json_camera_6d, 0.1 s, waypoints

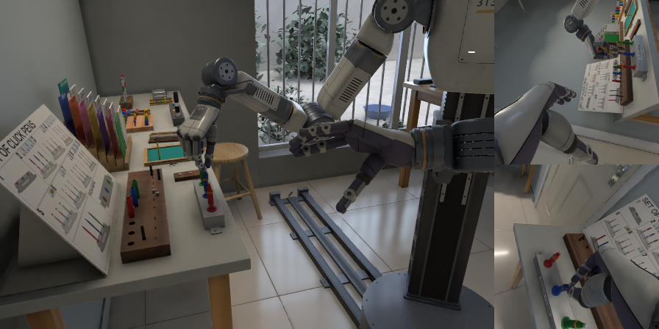R -102 0 869, 4 92 38, -54 35 -77, 0, tips 15 37 124, 16 58 125, 6 44 69, -10 41 61, -22 40 55. L 114 19 572, -81 58 4, 49 72 -49, 96, tips 15 12 123, 21 -106 124, 4 -106 125, -13 -107 122, -28 -104 102. Base. Camera 453, -4 -92 -39
{"right": {"position": [-0.102, 0.000, 0.869], "rotation": [0.842, 0.172, -0.511, -0.537, 0.346, -0.770], "gripper": 0.000, "thumb": [0.015, 0.037, 0.124], "index": [0.016, 0.058, 0.125], "middle": [0.006, 0.044, 0.069], "ring": [-0.010, 0.041, 0.061], "little": [-0.022, 0.040, 0.055]}, "left": {"position": [0.114, 0.019, 0.572], "rotation": [0.315, 0.383, 0.869, 0.488, 0.720, -0.494], "gripper": 0.096, "thumb": [0.015, 0.012, 0.123], "index": [0.021, -0.106, 0.124], "middle": [0.004, -0.106, 0.125], "ring": [-0.013, -0.107, 0.122], "little": [-0.028, -0.104, 0.102]}, "base": [0.000, 0.000, 0.000]}

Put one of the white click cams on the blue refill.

{"right": {"position": [-0.102, 0.001, 0.869], "rotation": [0.839, 0.184, -0.513, -0.543, 0.348, -0.764], "gripper": 0.005, "thumb": [0.015, 0.033, 0.124], "index": [0.016, 0.062, 0.125], "middle": [0.006, 0.044, 0.069], "ring": [-0.010, 0.041, 0.061], "little": [-0.021, 0.040, 0.055]}, "left": {"position": [0.114, 0.018, 0.572], "rotation": [0.321, 0.375, 0.870, 0.490, 0.720, -0.491], "gripper": 0.096, "thumb": [0.015, 0.012, 0.123], "index": [0.021, -0.106, 0.124], "middle": [0.004, -0.106, 0.125], "ring": [-0.013, -0.107, 0.122], "little": [-0.028, -0.104, 0.102]}, "base": [0.000, 0.000, 0.000]}
